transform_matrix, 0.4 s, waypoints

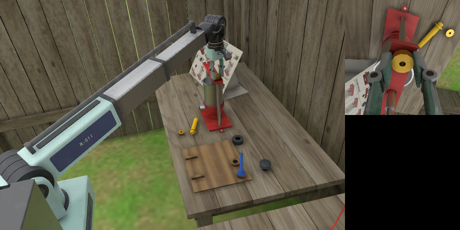R 578 -691 293, 0 0 -100, -28 96 0, 29. Base. Camera -569 -367 936, 82 -7 -57, -17 -98 -13
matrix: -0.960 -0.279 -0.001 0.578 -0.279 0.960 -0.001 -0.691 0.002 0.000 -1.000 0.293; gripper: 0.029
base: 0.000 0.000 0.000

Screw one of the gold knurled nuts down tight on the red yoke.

matrix: -0.638 0.770 -0.001 0.578 0.770 0.638 0.001 -0.692 0.002 0.000 -1.000 0.291; gripper: 0.000
